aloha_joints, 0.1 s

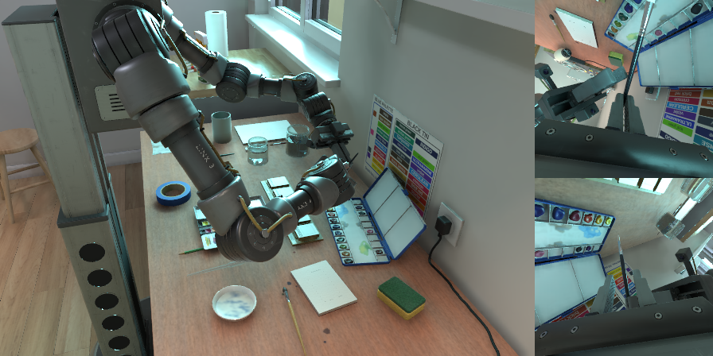R joints 22 28 -33 95 -44 -18 70, 557 -102 168, 47 71 -53, -54 70 47, 30. L joints 43 4 -39 61 -59 -7 27, 583 -93 202, 12 -87 -47, 98 18 -9, 4. Torso joints 853. Base. Camera 94 -1004 786, 23 82 -53, 96 -28 0
[0.747, 0.076, -0.684, 1.073, -1.024, -0.129, 0.470, 0.04, 0.388, 0.489, -0.572, 1.650, -0.772, -0.315, 1.228, 0.27, 0.853, 0.000, 0.000, 0.000]

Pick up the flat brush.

[0.747, 0.076, -0.684, 1.072, -1.023, -0.128, 0.469, 0.00, 0.396, 0.473, -0.580, 1.628, -0.764, -0.317, 1.214, 0.27, 0.853, 0.000, 0.000, 0.000]
